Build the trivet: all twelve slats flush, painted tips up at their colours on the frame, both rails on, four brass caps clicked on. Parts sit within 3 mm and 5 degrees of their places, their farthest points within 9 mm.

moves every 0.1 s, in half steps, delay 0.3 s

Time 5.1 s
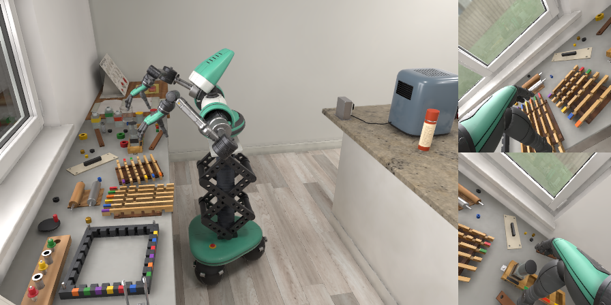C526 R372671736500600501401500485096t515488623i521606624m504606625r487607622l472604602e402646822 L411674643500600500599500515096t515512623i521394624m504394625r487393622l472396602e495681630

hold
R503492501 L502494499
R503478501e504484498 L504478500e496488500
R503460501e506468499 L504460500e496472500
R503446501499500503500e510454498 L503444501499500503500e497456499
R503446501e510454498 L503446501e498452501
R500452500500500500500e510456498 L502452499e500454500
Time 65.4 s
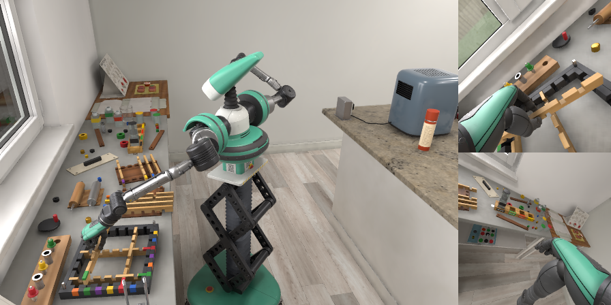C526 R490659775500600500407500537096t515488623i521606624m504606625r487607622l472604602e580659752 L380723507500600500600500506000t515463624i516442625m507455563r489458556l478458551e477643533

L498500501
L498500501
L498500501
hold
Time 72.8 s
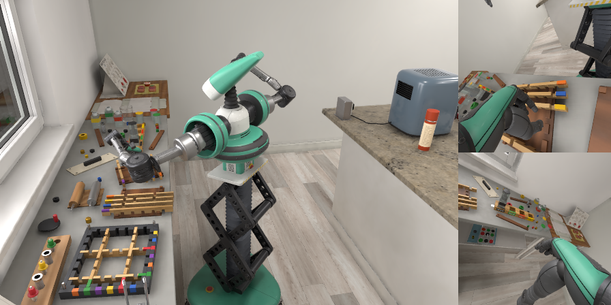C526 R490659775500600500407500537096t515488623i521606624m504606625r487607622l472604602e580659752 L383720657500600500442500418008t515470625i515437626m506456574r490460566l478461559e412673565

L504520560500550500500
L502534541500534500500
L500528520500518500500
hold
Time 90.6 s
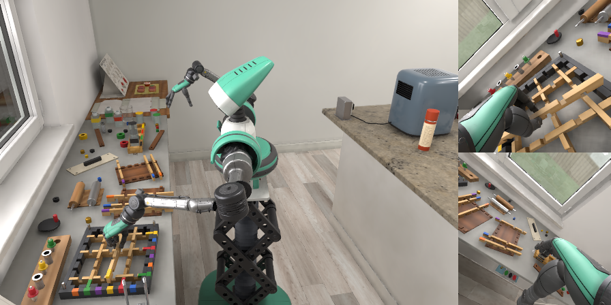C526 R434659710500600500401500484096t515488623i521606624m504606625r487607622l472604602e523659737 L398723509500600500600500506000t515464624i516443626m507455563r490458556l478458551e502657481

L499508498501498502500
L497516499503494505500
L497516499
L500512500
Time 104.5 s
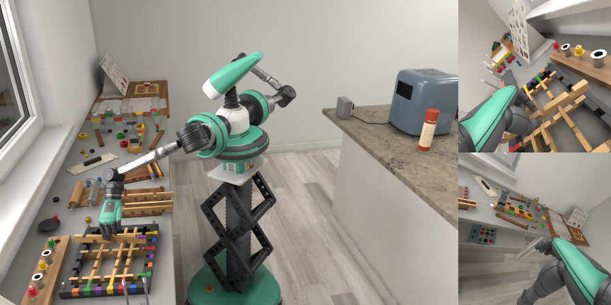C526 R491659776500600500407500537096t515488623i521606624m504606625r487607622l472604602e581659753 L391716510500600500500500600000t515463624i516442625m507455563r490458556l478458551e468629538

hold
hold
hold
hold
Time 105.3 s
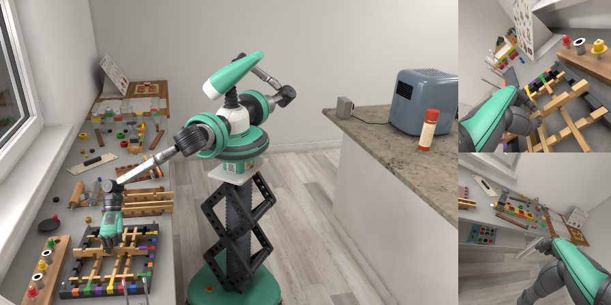C526 R491659776500600500407500538096t515488623i521606624m504606625r487607622l472604602e581659753 L392722503500600499495501600000t515463624i516442625m507455563r490458556l478458551e466631538

L504512498
L502510499
L500508500
L498508501
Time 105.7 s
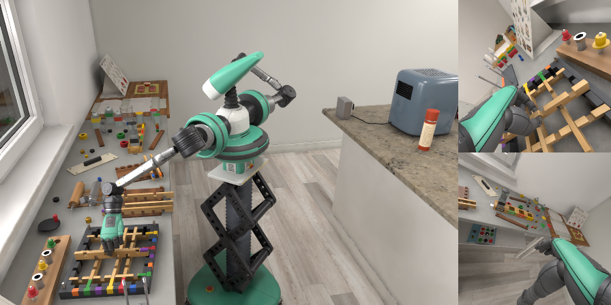C526 R491659776500600500407500538096t515488623i521606624m504606625r487607622l472604602e581659753 L393725503501600501494499600000t515463624i516442625m507455563r490458556l478458551e465632537

hold
L500502500
hold
hold
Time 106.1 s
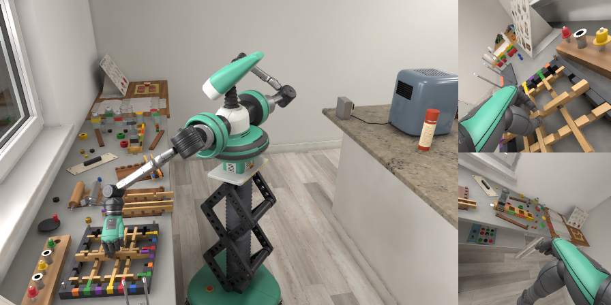C526 R491659776500600500407500538096t515488623i521606624m504606625r487607622l472604602e581659753 L393727503501600501494499600000t515463624i516442625m507455563r490458556l478458551e464633537

hold
L500504500
L500508500e500510496
L500512500
L500512500
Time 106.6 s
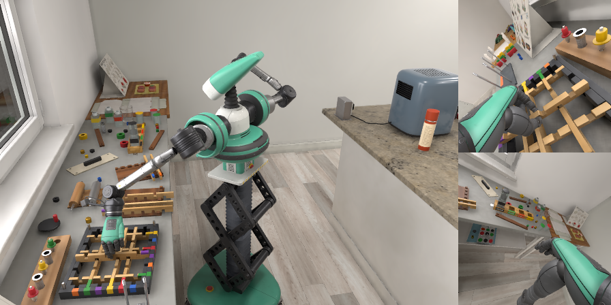C526 R491659776500600500407500538096t515488623i521606624m504606625r487607622l472604602e581659753 L393728503501600501494499600000t515463624i516442625m507455563r490458556l478458551e464633537

L500512500
L500510500
L501510502
L501510502
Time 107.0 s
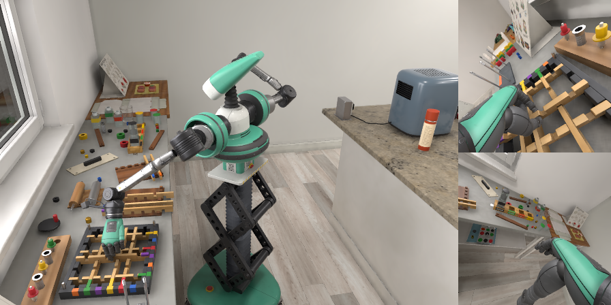C526 R491659776500600500407500537096t515488623i521606624m504606625r487607622l472604602e581659753 L393730503501600501494499600000t515463624i516442625m507455563r490458556l478458551e463635536

L500512500
L500512500
hold
L500500500
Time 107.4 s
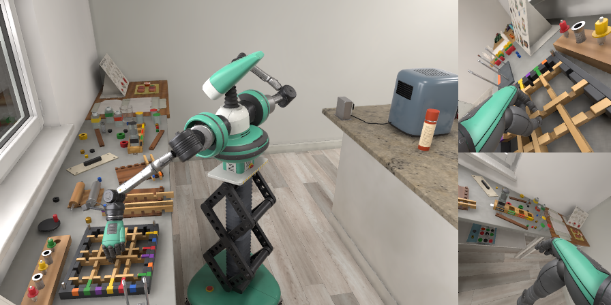C526 R491659776500600500407500538096t515488623i521606624m504606625r487607622l472604602e581659753 L394733503501600501494499600000t515463624i516442625m507455563r490458556l478458551e462635536

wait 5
Li501508498r500499500
L499498498t500496499i500504499
Lt500501500i500500499r500501500
Li500499500r500501500
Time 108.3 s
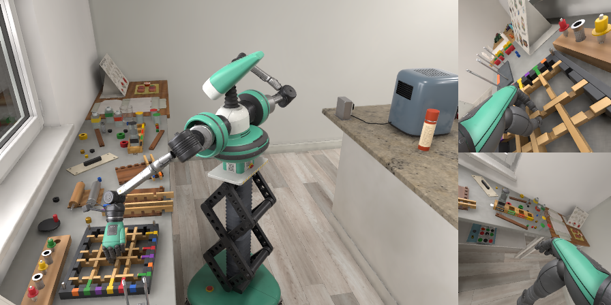C526 R491659776500600500407500538096t515488623i521606624m504606625r487607622l472604602e581659753 L393734503501600501494499600000t515463624i516442625m507455563r490458556l478458551e462636536

L500496500t500501500i500498500
L500486500t500502500i500498500
L501470502t500503500i499497500
L502446504500502500500i499499500
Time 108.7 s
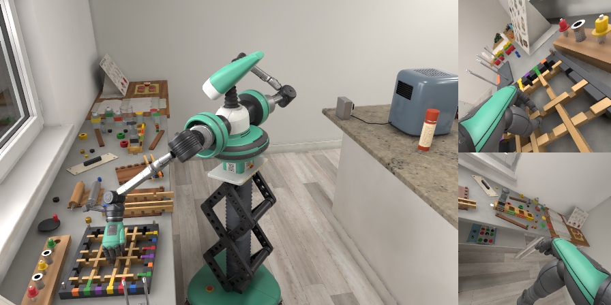C526 R491659776500600500407500538096t515488623i521606624m504606625r487607622l472604602e581659753 L393733503501600501494499600002t515465624i516440625m507455563r490458556l478458551e462636536

L499426507500508500500t500503500i500499500m500500502r500501502l500501501
L491420524501528502500m500502506r500501506l501502505
L485428543499550503500t500502500i500499500m500501504l500501503
L483454552498562501500m500501507l501501505
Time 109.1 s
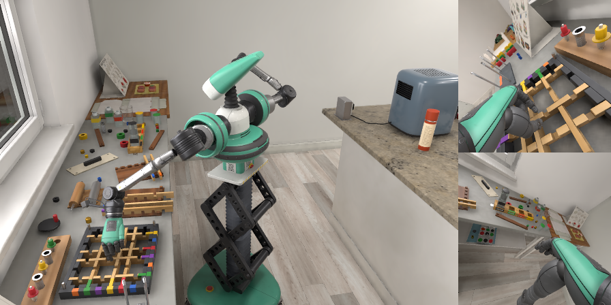C526 R491659776500600500407500538096t515488623i521606624m504606625r487607622l472604602e581659753 L393727503501600501494499600006t515467624i515438625m507455563r490458556l478458551e465634537

L482478555500566500500r500500502l501501504
L481494558502566499500m500500505r500500502
L481500559502566499500r500500502l500500502
L485502562501566502500r500500502l500500501
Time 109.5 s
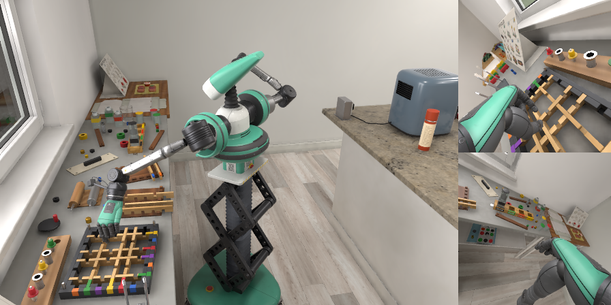C526 R491659776500600500407500538096t515488623i521606624m504606625r487607622l472604602e581659753 L391713511500600500524500597008t515470624i515437625m507457569r490459562l478460556e475627539

L487500566501566502500m499500501r500500502e530502503
L490498569500566500500
L492500572502566499500m500500501
L493500574502566499500
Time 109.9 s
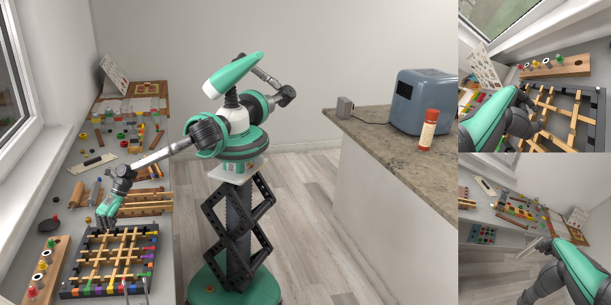C526 R491659776500600500407500537096t515488623i521606624m504606625r487607622l472604602e581659753 L387712523501600500567500574008t515470624i515437625m507457573r490459565l479461559e481625540

L494500576500566500500
L497500579500566500500e505506497
L498502580502566499500e507528488
L501502583503568501500
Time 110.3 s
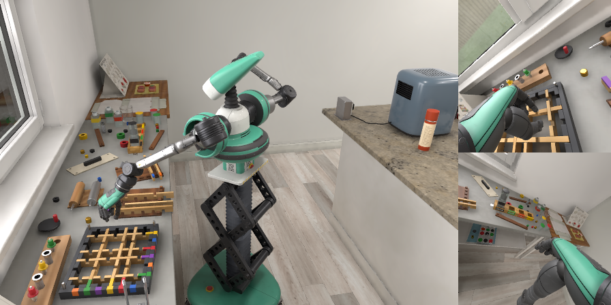C526 R491659776500600500407500538096t515488623i521606624m504606625r487607622l472604602e581659753 L385712538501600500594499535008t515470624i515437625m506457574r490459566l479461559e484625542

L504502584502568499500
L505500586502568499500
L508500587502568499500
L510500588502566499500
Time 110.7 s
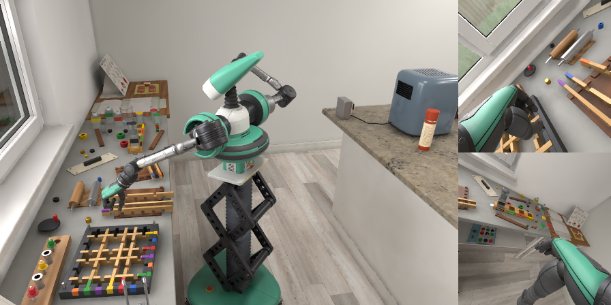C526 R491659776500600500407500538096t515488623i521606624m504606625r487607622l472604602e581659753 L385712555500600500599500488008t515470624i515437625m506457574r490459566l479461559e486629540

L513500589500566500500
L518500591500568500500
L521500592502568499500
L524500593502566499500
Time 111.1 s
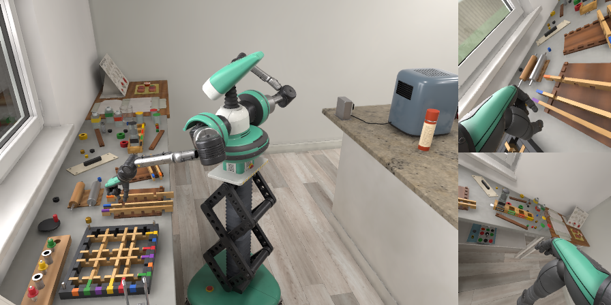C526 R491659776500600500407500537096t515488623i521606624m504606625r487607622l472604602e581659753 L387712573500600500582500443008t515470624i515437625m506457574r490459566l479461559e483641535

L524504593500564500500
L523522586500560500500
L520542577502554499500
L514558549502534499500
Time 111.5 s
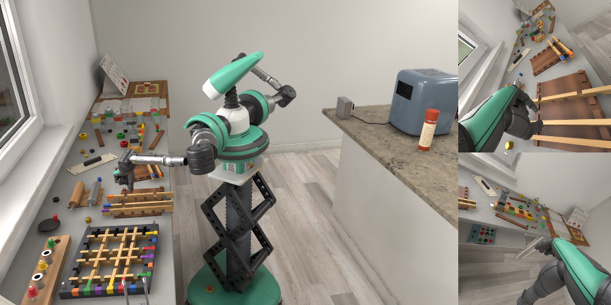C526 R491659776500600500407500537096t515488623i521606624m504606625r487607622l472604602e581659753 L391712593500600500546500411008t515470624i515437625m506457574r490459566l479461559e474648533

L507562519500514500500
L503542501
L502516499
hold
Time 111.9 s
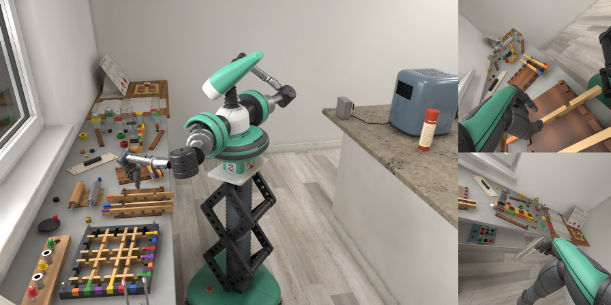C526 R491659776500600500407500538096t515488623i521606624m504606625r487607622l472604602e581659753 L396720608501600500510500401008t515470624i515437625m506457574r490459566l479461559e459651534

hold
hold
hold
L500510500
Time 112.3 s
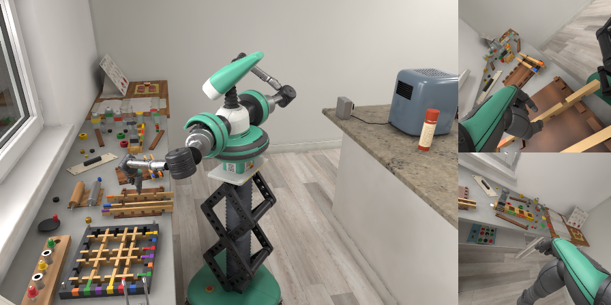C526 R491659776500600500407500538096t515488623i521606624m504606625r487607622l472604602e581659753 L396725608501600500509500400008t515470624i515437625m506457574r490459566l479461559e457652534

L500522500
L500526500
L500522500
L500520500
L500518500
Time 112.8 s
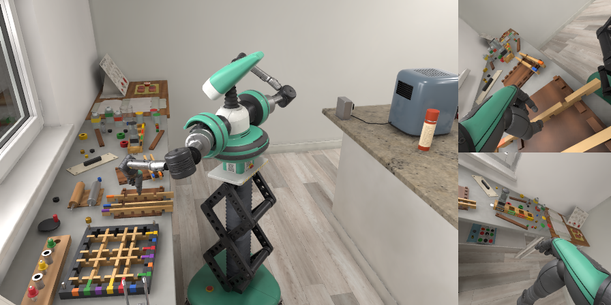C526 R491659776500600500407500538096t515488623i521606624m504606625r487607622l472604602e581659753 L396727608501600500509500400008t515470624i515437625m506457574r490459566l479461559e457652534

L500512500501500502500
hold
hold
hold
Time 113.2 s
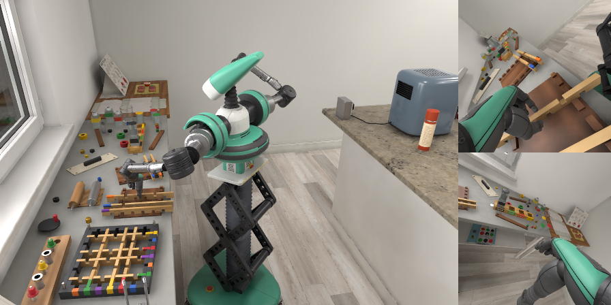C526 R491659776500600500407500538096t515488623i521606624m504606625r487607622l472604602e581659753 L396732609501600500509500400008t515470624i515437625m506457574r490459566l479461559e455652534

Lt500495500i500504500
hold
Lt500495500i500505500
Lt500495500i501505500
Lt500495500i501505500
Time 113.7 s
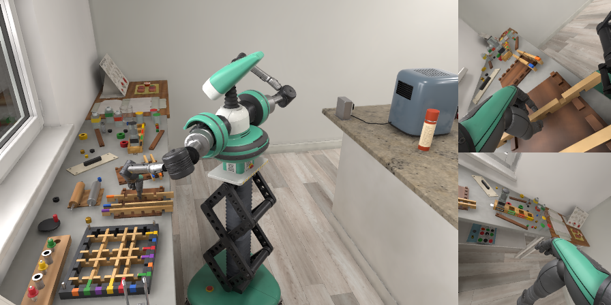C526 R491659776500600500407500538096t515488623i521606624m504606625r487607622l472604602e581659753 L396733609500600501509501400007t515469625i515437625m506457574r490459566l479461559e455652534

Lt500497499i500503499m500500499
Lt501493497i501507497m500500497r500500498l500500498
Lt501491496i501509496r500500497l501500497
Lt501489497i502510497m500500497r500500497
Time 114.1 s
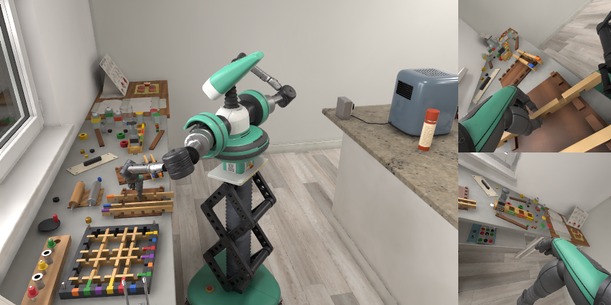C526 R491659776500600500407500538096t515488623i521606624m504606625r487607622l472604602e581659753 L396732609500600501509501400000t515464625i516441626m506457574r490459566l479461559e455652534

Lm500500497r500500497l501499497
Lt501490497m500500497r500500497
Lm500500497l500500498
L500492500m500500497r500500497l500500498
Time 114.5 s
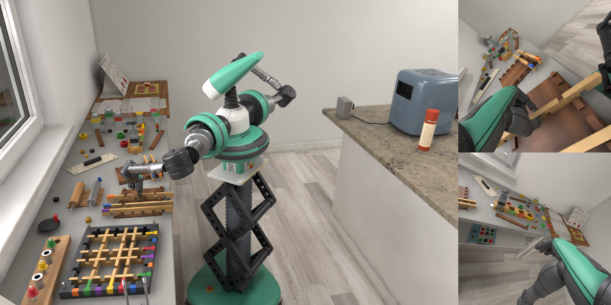C526 R491659776500600500407500538096t515488623i521606624m504606625r487607622l472604602e581659753 L396733609500600501509501400000t515464624i516442625m507457571r490459563l479461557e455652534

L500480500
L500464500m500500497r500499497l500499498
L502452499
L497444479500492500500
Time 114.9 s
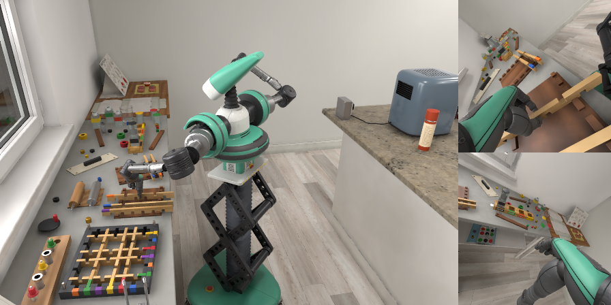C526 R491659776500600500407500538096t515488623i521606624m504606625r487607622l472604602e581659753 L396732609500600501509501400000t515463624i516442626m507456567r490460559l479460554e455652534

L487438449499478498500m500499498r500499499l500499499e555494490
L478448415499462498500e569494492
L473470391500452500500
L472492378500448500500r499499499
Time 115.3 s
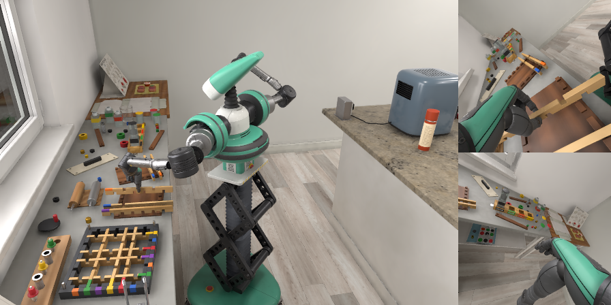C526 R491659776500600500407500537096t515488623i521606624m504606625r487607622l472604602e581659753 L395721606500600500513500401000t515463624i516442626m507456565r490459557l479459552e460651534

L471498377500448500500
L472500378500448500500
L470500379500446500500
L469500378499446498500
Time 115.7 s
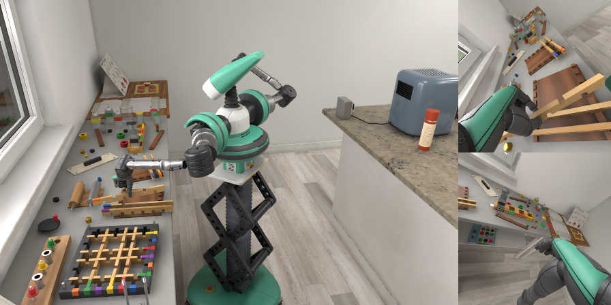C526 R491659776500600500407500538096t515488623i521606624m504606625r487607622l472604602e581659753 L390716583500600500546500411000t515463624i516442626m507455563r490458556l478458551e474649533

L471500377497448499500
L472500378498448501500
L470500379498446501500
L469498378498446501500
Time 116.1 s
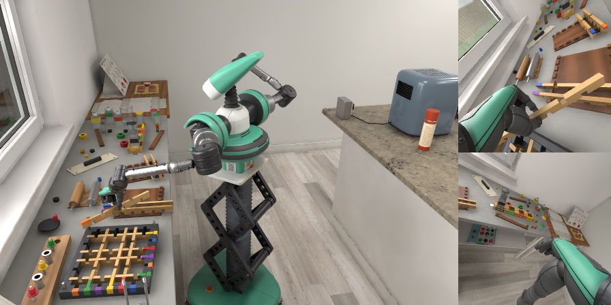C526 R491659776500600500407500538096t515488623i521606624m504606625r487607622l472604602e581659753 L383716557501600501576500435000t515463624i516442626m507455563r490457556l478458551e481647533

L469498378498446501500
L470500379498448501500
L468500380498448501500
L473514400498456501500
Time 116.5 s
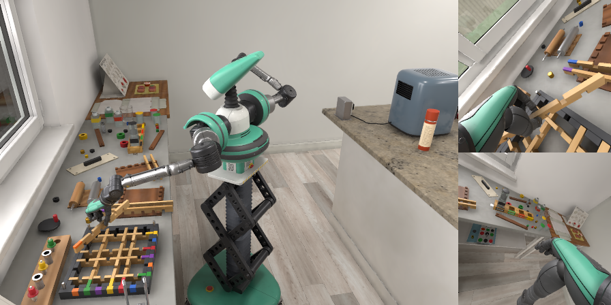C526 R491659776500600500407500537096t515488623i521606624m504606625r487607622l472604602e581659753 L377716531500600501595500469000t515463624i516442626m507455563r490457556l478458551e480646534

L482538438498472501500
L491544471497486499500t502491497
L497526493
hold
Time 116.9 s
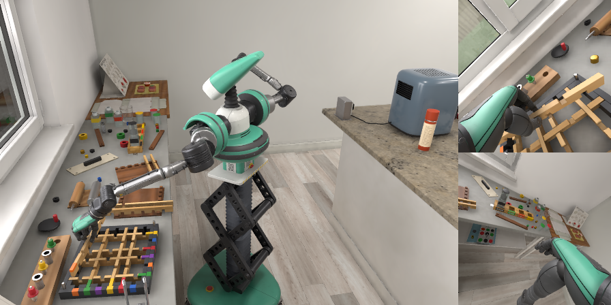C526 R491659776500600500407500537096t515488623i521606624m504606625r487607622l472604602e581659753 L371718509500600501600500502000t515463624i516442626m507455563r490457556l478458551e473645533

hold
hold
hold
L498504501498498505500
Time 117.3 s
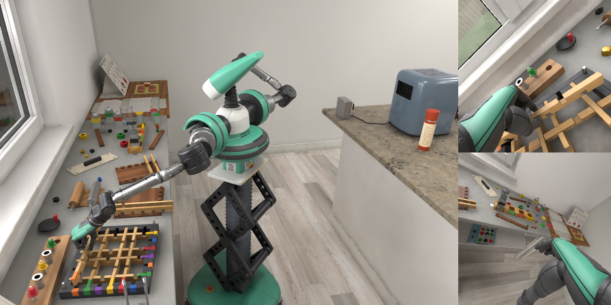C526 R491659776500600500407500538096t515488623i521606624m504606625r487607622l472604602e581659753 L370723507500600500600500506000t516464624i516442626m507455563r490457556l478458551e469646533

L497510499497496508500
L497512499499498507500
L498512501500498504500
L498510501
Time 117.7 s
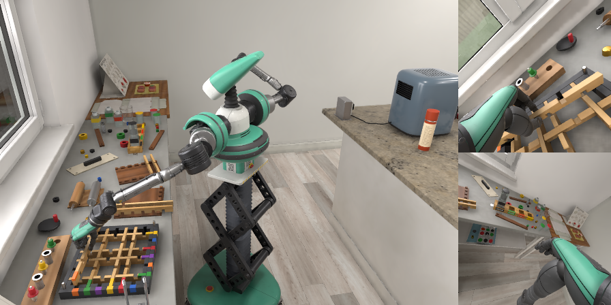C526 R491659776500600500407500538096t515488623i521606624m504606625r487607622l472604602e581659753 L370724507498600499600502507000t516464624i516442626m507455563r490457556l478458551e470646533

L500508500499500503500
L500508500
L502508499500500500500
L500504500
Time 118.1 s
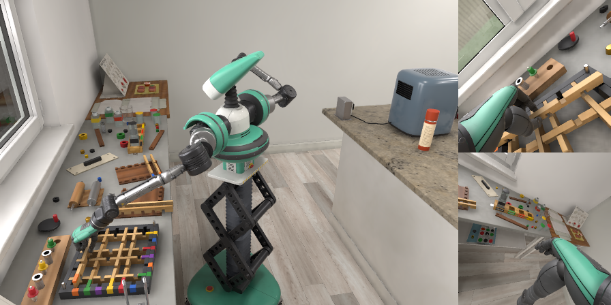C526 R491659776500600500407500537096t515488623i521606624m504606625r487607622l472604602e581659753 L370726507495600499600505508000t516464624i516442626m507455563r490457556l478458551e470647533

hold
hold
L500502500
L500506500
